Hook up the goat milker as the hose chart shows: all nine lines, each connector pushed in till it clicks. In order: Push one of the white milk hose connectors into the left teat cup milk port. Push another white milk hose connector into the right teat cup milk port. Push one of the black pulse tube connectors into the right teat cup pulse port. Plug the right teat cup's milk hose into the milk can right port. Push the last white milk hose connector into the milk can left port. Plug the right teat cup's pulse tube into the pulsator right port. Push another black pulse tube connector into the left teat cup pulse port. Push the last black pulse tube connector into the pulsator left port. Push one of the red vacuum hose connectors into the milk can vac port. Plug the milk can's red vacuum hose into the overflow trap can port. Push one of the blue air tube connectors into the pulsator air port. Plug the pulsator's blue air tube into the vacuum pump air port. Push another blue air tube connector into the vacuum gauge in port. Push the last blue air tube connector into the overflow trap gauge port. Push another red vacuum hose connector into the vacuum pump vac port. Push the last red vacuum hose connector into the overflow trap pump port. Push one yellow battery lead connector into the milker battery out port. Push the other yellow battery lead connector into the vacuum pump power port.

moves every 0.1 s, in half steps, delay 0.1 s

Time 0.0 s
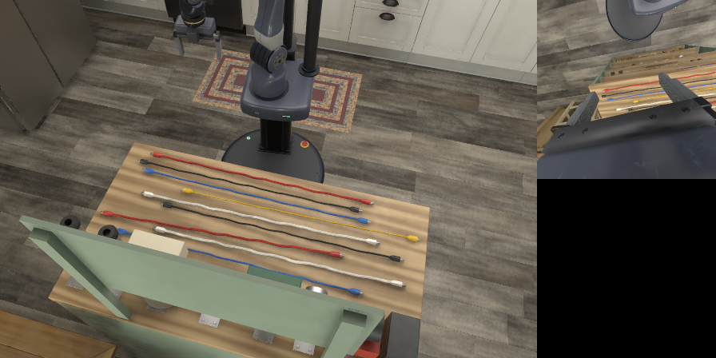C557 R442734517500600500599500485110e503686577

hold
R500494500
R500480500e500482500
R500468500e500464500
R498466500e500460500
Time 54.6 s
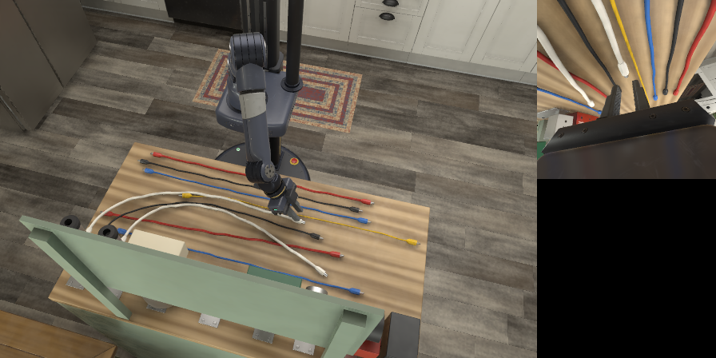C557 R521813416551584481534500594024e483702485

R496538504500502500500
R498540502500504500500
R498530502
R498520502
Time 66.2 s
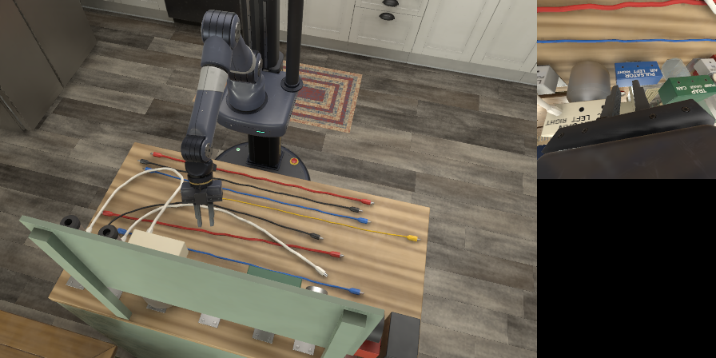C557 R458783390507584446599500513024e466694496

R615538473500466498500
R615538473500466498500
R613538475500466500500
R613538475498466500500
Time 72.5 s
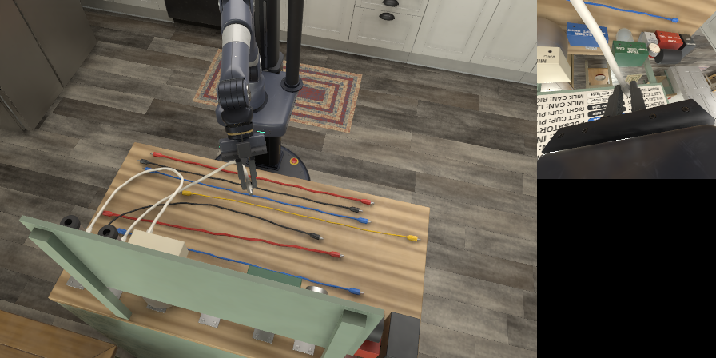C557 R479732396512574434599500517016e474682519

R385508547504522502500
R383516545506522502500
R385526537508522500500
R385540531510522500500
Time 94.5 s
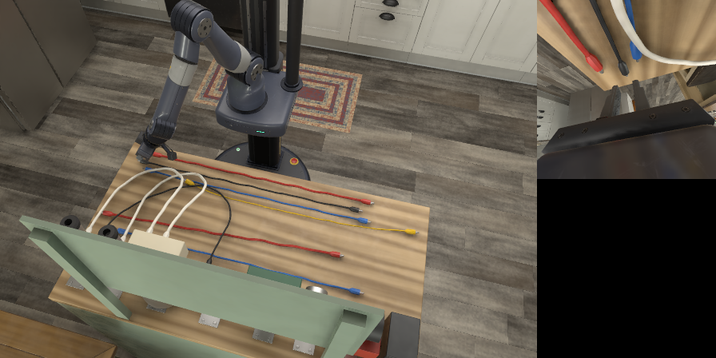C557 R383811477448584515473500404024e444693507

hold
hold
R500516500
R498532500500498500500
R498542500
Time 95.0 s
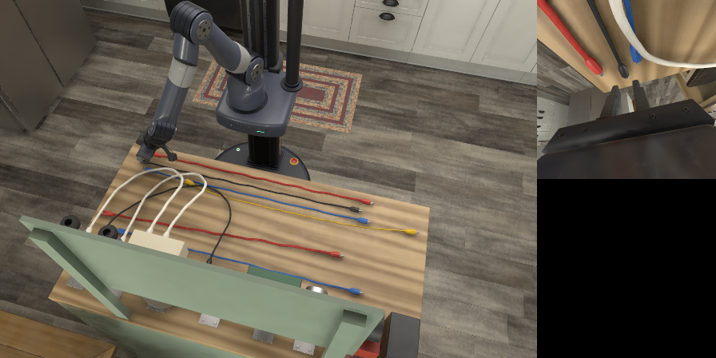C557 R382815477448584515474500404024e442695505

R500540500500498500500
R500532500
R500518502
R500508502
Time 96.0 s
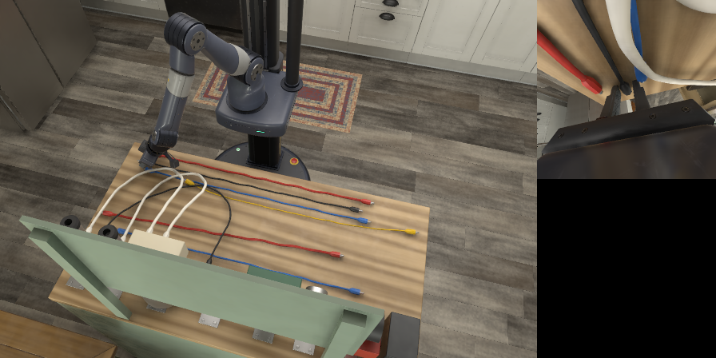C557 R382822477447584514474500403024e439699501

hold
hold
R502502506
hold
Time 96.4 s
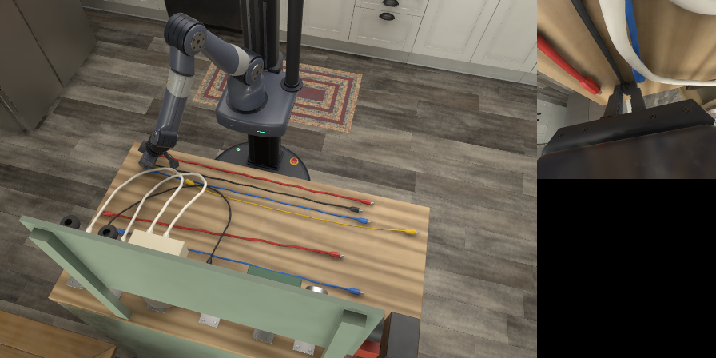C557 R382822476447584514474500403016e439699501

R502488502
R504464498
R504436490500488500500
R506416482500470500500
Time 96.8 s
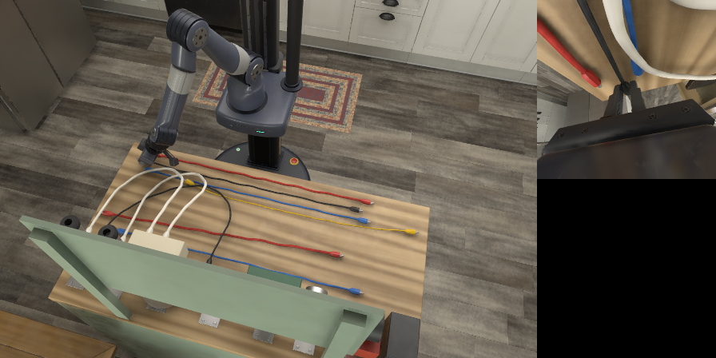C557 R383815475447584512478500402016e443694505

R507410472500458498500
R509414462500454498500
R511424448500452500500
R515436436500452500500
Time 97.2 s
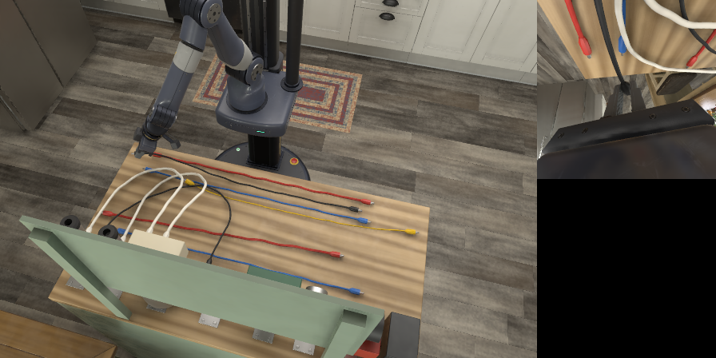C557 R385796466446584494512500401016e452686517

R516450424500452500500
R518464416500450500500
R518476410500450498500
R518488408500450498500
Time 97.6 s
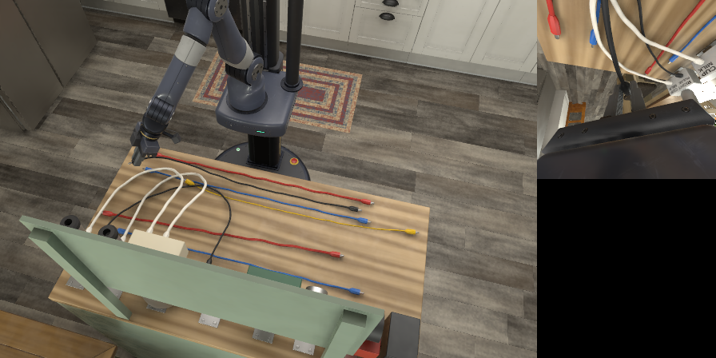C557 R389787448452584475547500412016e455685518

R518498406498450500500
R518504408498450500500
R520508408500450498500
R520514408500450498500
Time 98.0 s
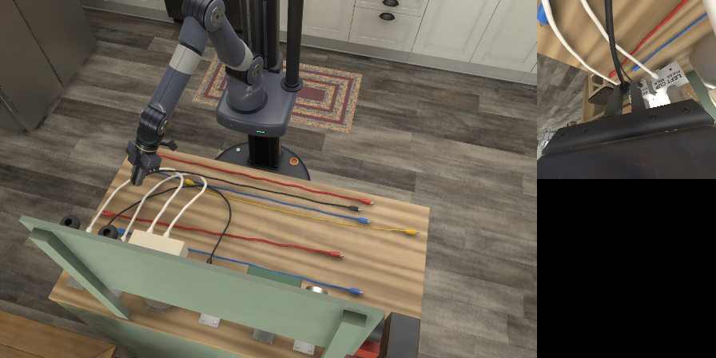C557 R393788427465584459576500435016e451689510

R518528412498450500500
R514544422498450500500
R504546428498456500500
R492534430498468500500
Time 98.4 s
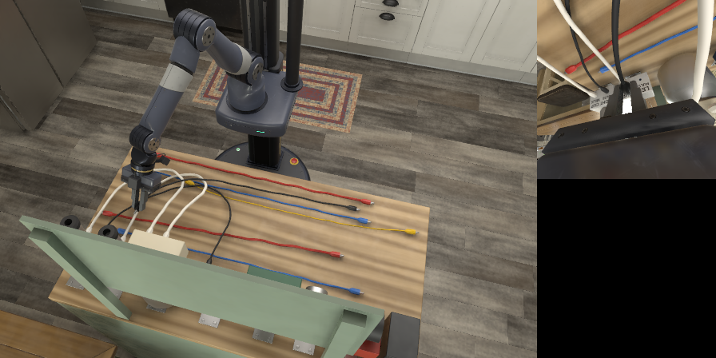C557 R395796409481584449594500466016e444698498

R489518442500480500500
R491508460
R493502476
hold
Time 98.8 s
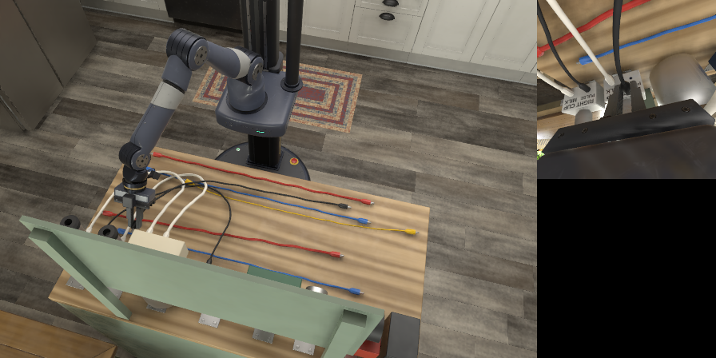C557 R393799398486584447597500474016e440705491

R500498500
hold
R500498502
hold
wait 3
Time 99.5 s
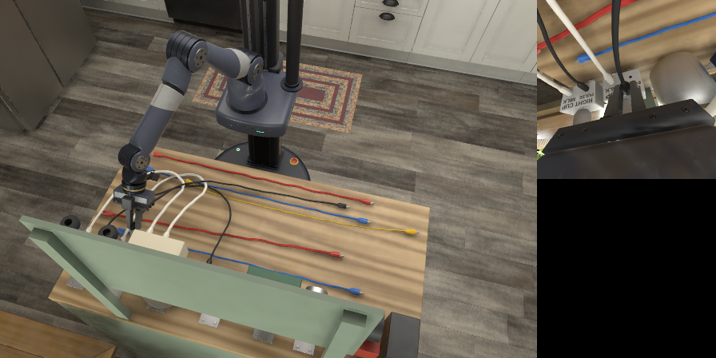C557 R393799398486584447597500474016e440705491

hold
hold
hold
R500498504
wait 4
R502512502
R506530500
R506542498
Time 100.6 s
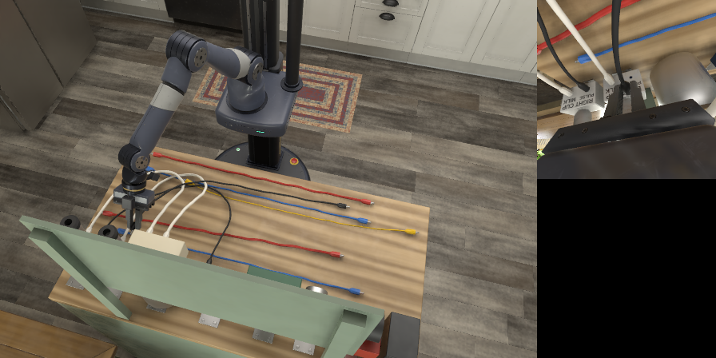C557 R393801398486584447597500474016e440706490

R506546496
R504542492
R504530488
R500518486
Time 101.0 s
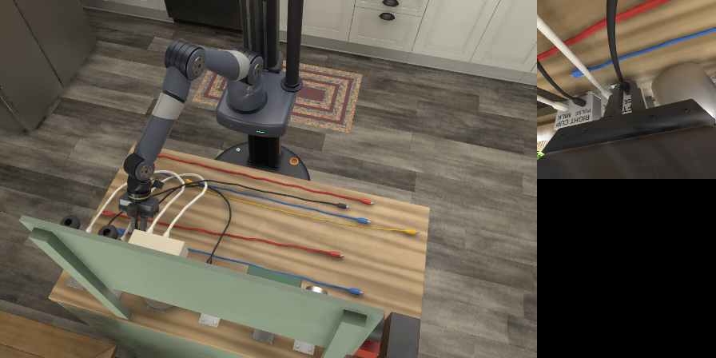C557 R394810397486584447597500474016e438711486

R498508488
R498502486
R498498486
R496498486
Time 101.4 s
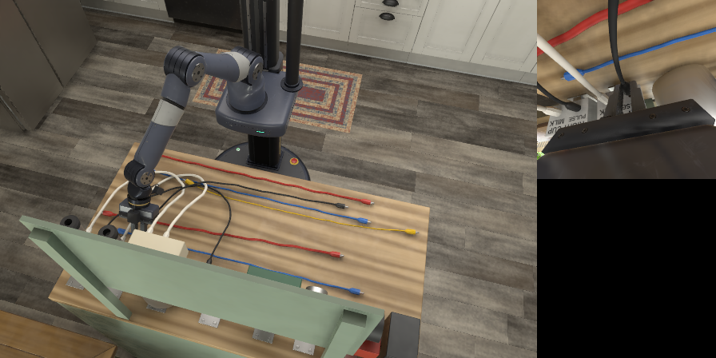C557 R394813393486584447597500474016e437714484

R494498486
R496498486
R496498482
R496498480496500500500
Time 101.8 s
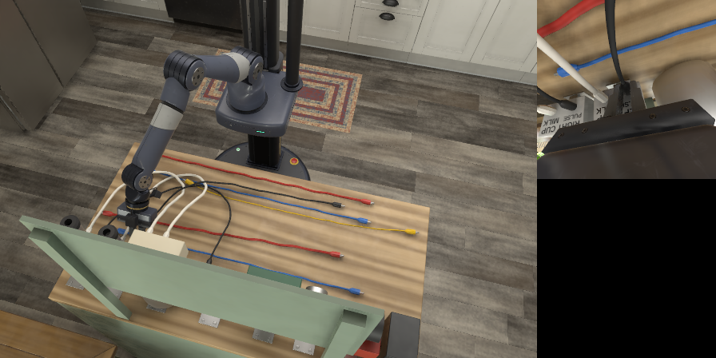C557 R393812390486584448597500474016e437716482

R494498480494500502500
R494498480498500500500
R496498488504500498500
R498498492500500500500
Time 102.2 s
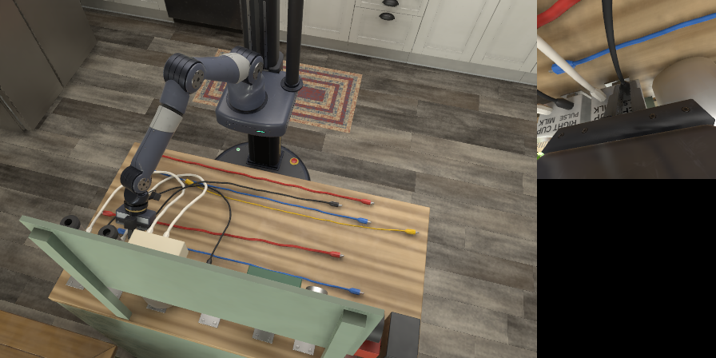C557 R392812389487585449597499474016e436718481

R498498496496500502500
R500498498496500502500
hold
hold
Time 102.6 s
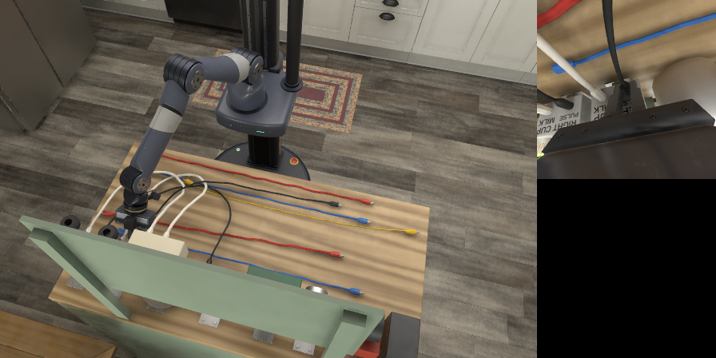C557 R392812389486584448597500474016e437717482

R500498502500500500500
hold
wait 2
R500498502500500500510
R500498502500500500508
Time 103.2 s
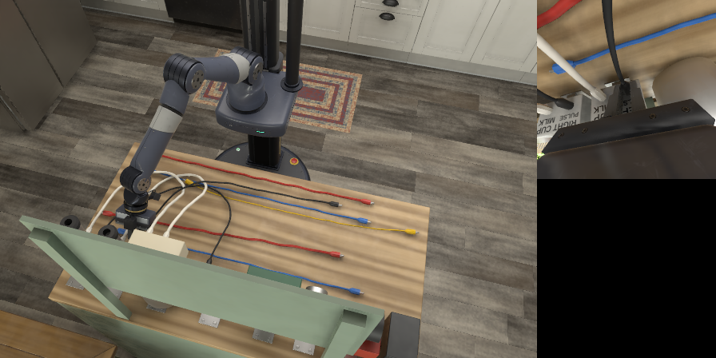C557 R392812389486585448597500474016e437717482

hold
hold
hold
R504482514498500500500
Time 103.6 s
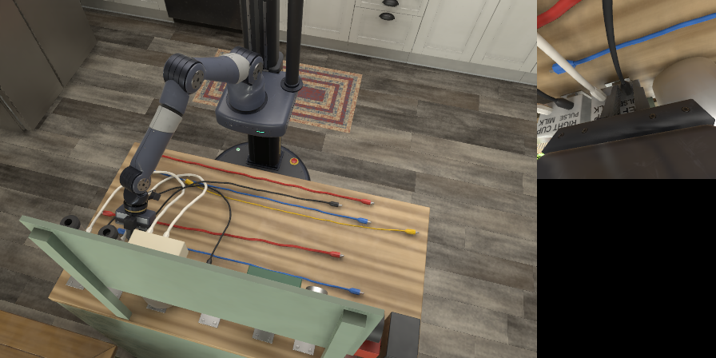C557 R392812389486585448597500474024e437717482

R511462528
R517430536498496500500
R525404539498490500500
R533388539500480500500
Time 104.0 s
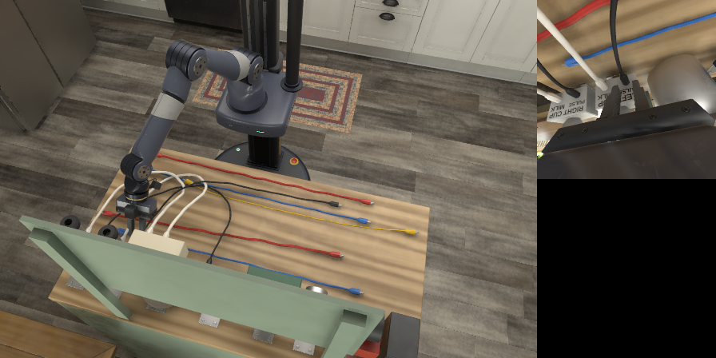C557 R396798396488584447597500477024e441706490

R539384535500472500500
R551394533500470500500
R569406532502468500500
R593436532502466500500
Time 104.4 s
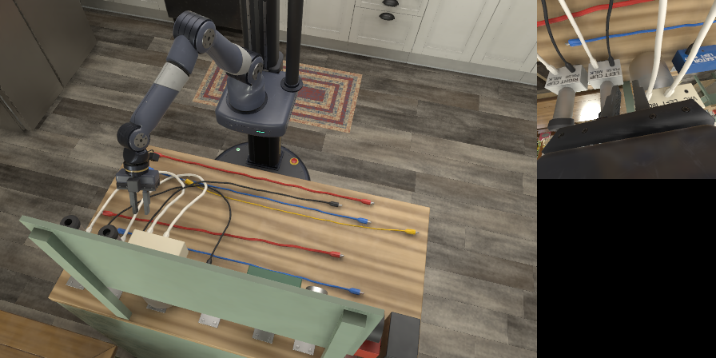C557 R407775403499584445600500499024e448693503

R613476531500468500500
R623502529500468498500
R623516525500466498500
R623530523500466498500
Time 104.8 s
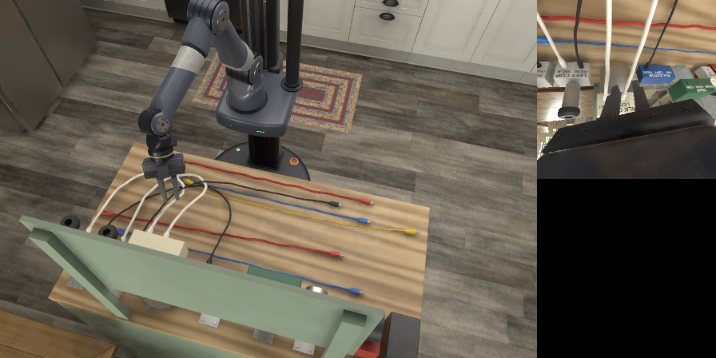C557 R433774409513584447597500524024e458687510

R617540521500468500500
R613550521500468500500
R607558522500468498500
R609554522500468498500
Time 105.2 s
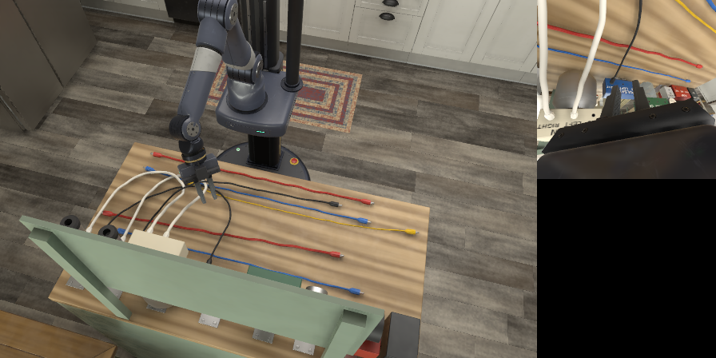C557 R458785414525584452589500546024e463687509

R615542523500468500500
R619532525500468500500
R621530525500468498500
R621530523500466498500
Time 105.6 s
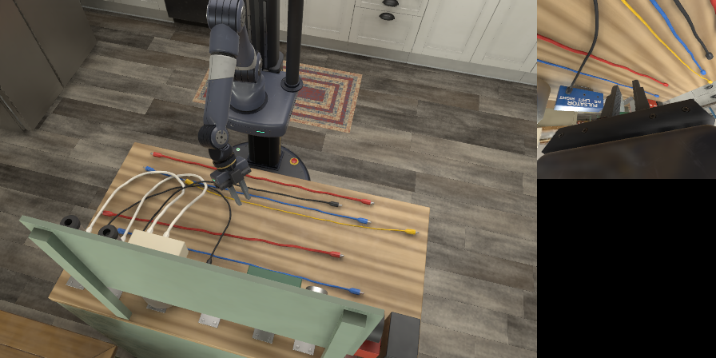C557 R484793419536584459575500567024e470687506

R619530521500468498500
R619530523500468500500
R619528525500468500500
R617528523500468498500
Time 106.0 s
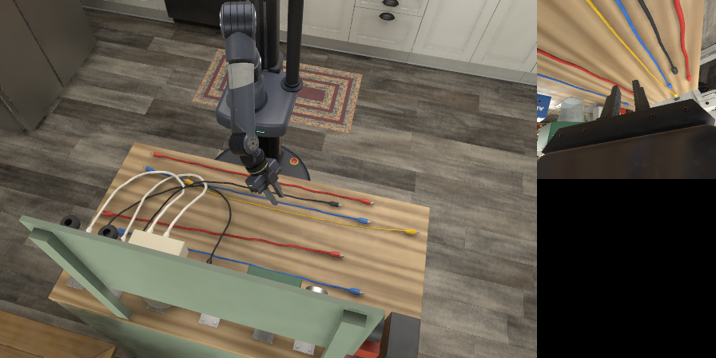C557 R511800424544584469556500583024e479690501

R619528523500468498500
R617528521500468498500
R617528523500468498500
R602524520500474500500
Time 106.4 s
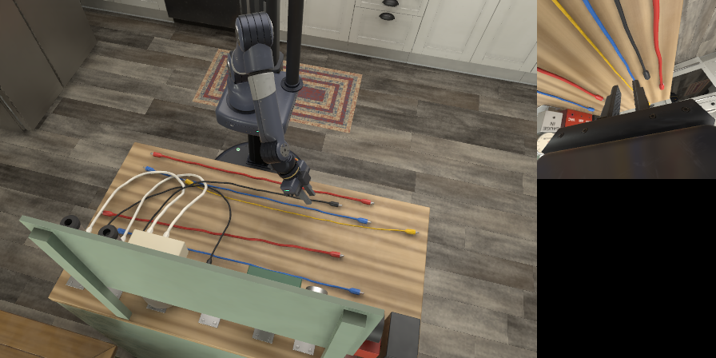C557 R537807429551584481534500594024e490695495

R590520518500478500500
R562514515500486498500
R538508509500492498500
R518502506
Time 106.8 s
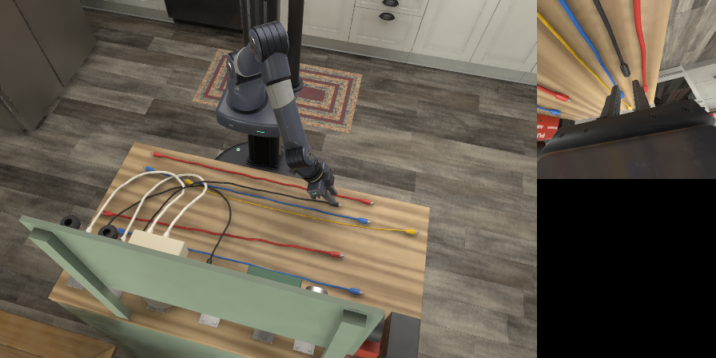C557 R552811432553584488523500597024e498699492

R506500504
hold
R498498500
hold
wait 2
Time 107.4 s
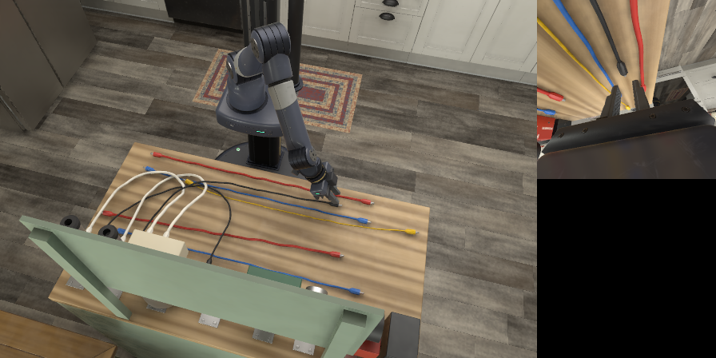C557 R553811432553584488523500597024e498700492

hold
hold
R496498502
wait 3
R498516502
R498532502500502500500
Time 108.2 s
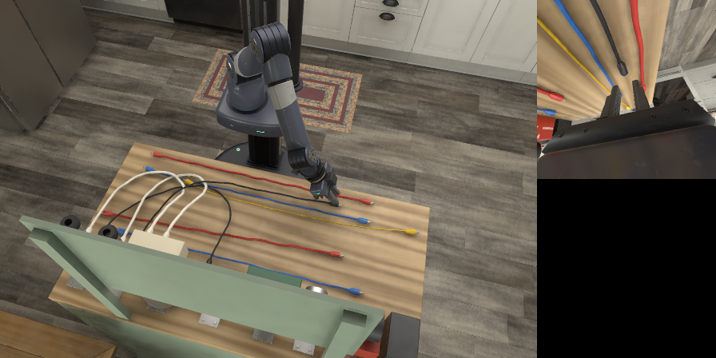C557 R553811432553584488523500597024e498700492

R498540502500504500500
R498538504
R496532504
R498520502
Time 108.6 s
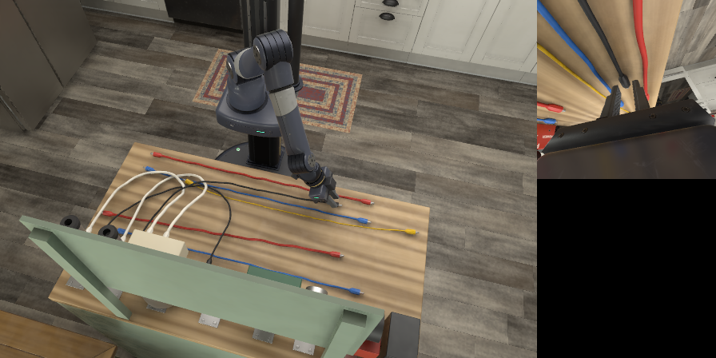C557 R553820432553584487524500597024e500704488

R498508500
R498502500
hold
hold
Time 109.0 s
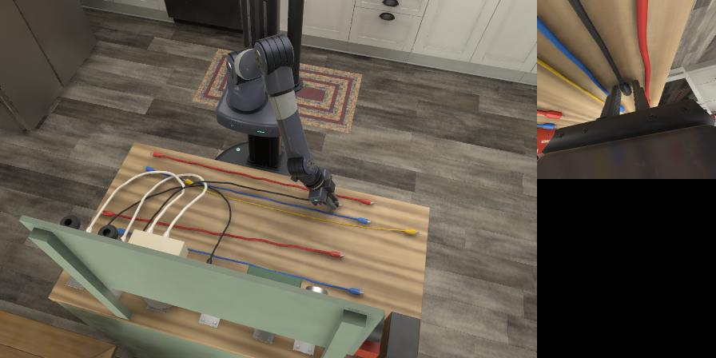C557 R553822432553584487524500597023e501705487

hold
R498500502500500500477
hold
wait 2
R498486502
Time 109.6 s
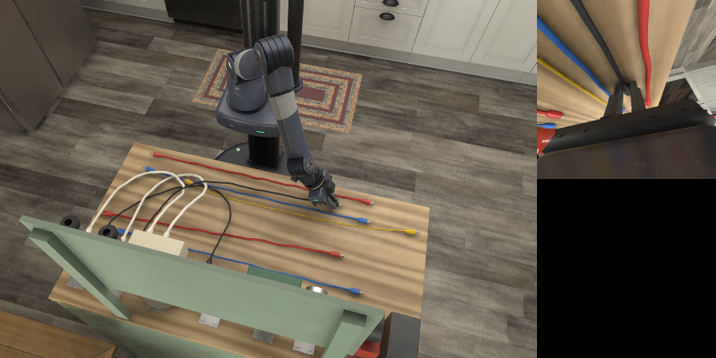C557 R553822432553584487524500597015e501705487

R496460502500502500500
R492426500500508500500
R490396498500516502500
R488378498500524502500
